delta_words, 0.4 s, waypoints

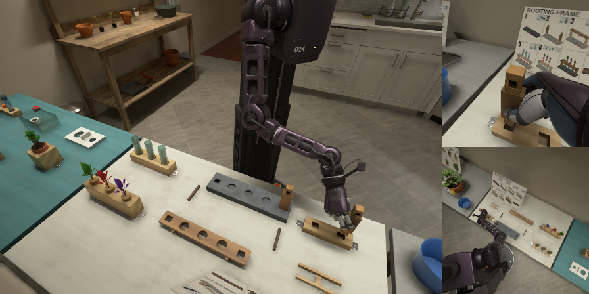R 381 615 364, 51 82 -27, -46 0 -89, 16, tips 13 26 104, 20 54 105, 6 54 105, -8 34 48, -18 34 44. Base. Camera 724, 0 66 75, 100 0 0

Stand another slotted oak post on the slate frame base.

R left 149 up 26 away 27 close 15t501511497i499495498m499495498r500500500l500500500 B500500500
